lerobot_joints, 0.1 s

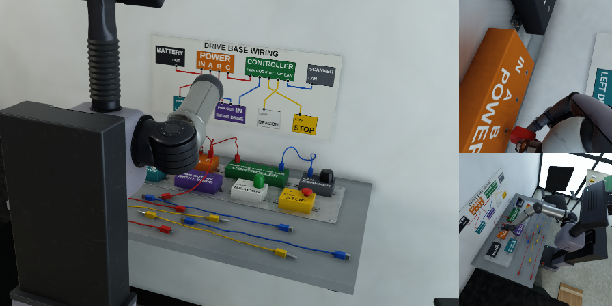R joints 107 -3 35 69 54 34 -129, 672 16 72, 48 -50 -72, 71 70 -2, 2, tips 14 29 104, 13 50 105, 6 38 52, -8 36 47. Torso joints 771. Base. Camera -859 -579 735, 88 28 -38, 32 -95 5
{"j1.pos": 106.6, "j2.pos": -3.4, "j3.pos": 34.5, "j4.pos": 68.6, "j5.pos": 54.5, "j6.pos": 34.5, "j7.pos": -129.1, "grip.pos": 3, "thumb_x.pos": 13.5, "thumb_y.pos": 29.1, "thumb_z.pos": 104.2, "index_x.pos": 13.0, "index_y.pos": 50.4, "index_z.pos": 105.2, "middle_x.pos": 5.7, "middle_y.pos": 37.7, "middle_z.pos": 52.4, "ring_x.pos": -8.3, "ring_y.pos": 36.5, "ring_z.pos": 46.7, "t1.pos": 771.0, "forward.pos": 0.0, "left.pos": 0.0, "turn_left.pos": 0.0}

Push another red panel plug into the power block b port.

{"j1.pos": 106.0, "j2.pos": -3.6, "j3.pos": 34.4, "j4.pos": 68.1, "j5.pos": 53.9, "j6.pos": 34.4, "j7.pos": -128.6, "grip.pos": 0, "thumb_x.pos": 15.8, "thumb_y.pos": 53.1, "thumb_z.pos": 93.2, "index_x.pos": 17.4, "index_y.pos": 26.5, "index_z.pos": 94.3, "middle_x.pos": 5.7, "middle_y.pos": 37.7, "middle_z.pos": 53.2, "ring_x.pos": -8.3, "ring_y.pos": 36.5, "ring_z.pos": 46.6, "t1.pos": 771.0, "forward.pos": 0.1, "left.pos": -0.1, "turn_left.pos": 0.0}
